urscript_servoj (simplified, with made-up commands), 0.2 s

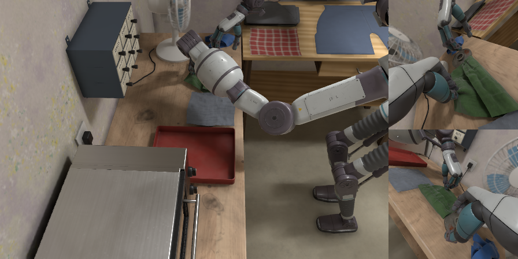R joints 72 76 -57 116 69 -39 20, 668 -326 899, 8 17 -98, 91 39 14, 65, tips 21 15 153, 29 101 155, 6 101 154. L joints 84 6 -49 70 70 -74 -54, 814 -182 883, 17 -6 -98, 11 99 -5, 0, tips 20 -44 154, 29 -60 154, 7 -57 153. Torso joints 436. Base. Camera 677 1075 1855, 8 -67 -74, -100 -7 -4
right: servoj([1.2578, 1.3326, -0.9892, 2.0327, 1.2067, -0.6858, 0.3521])
right: rq_move(115)
right: set_thumb([0.021, 0.015, 0.153])
right: set_index([0.029, 0.101, 0.155])
right: set_middle([0.006, 0.101, 0.154])
left: servoj([1.4739, 0.0977, -0.8615, 1.2219, 1.2133, -1.2981, -0.9461])
left: rq_move(255)
left: set_thumb([0.020, -0.044, 0.154])
left: set_index([0.029, -0.060, 0.154])
left: set_middle([0.007, -0.057, 0.153])
set_torso([0.436])
set_base([0.000, 0.000, 0.0000])

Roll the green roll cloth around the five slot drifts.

right: servoj([1.2579, 1.3323, -0.9893, 2.0327, 1.2056, -0.6869, 0.3527])
right: rq_move(114)
right: set_thumb([0.021, 0.014, 0.153])
left: servoj([1.4490, 0.1256, -0.8668, 1.3130, 1.1793, -1.2757, -0.9168])
left: set_thumb([0.024, -0.073, 0.144])
left: set_index([0.029, -0.046, 0.147])
left: set_middle([0.007, -0.053, 0.150])
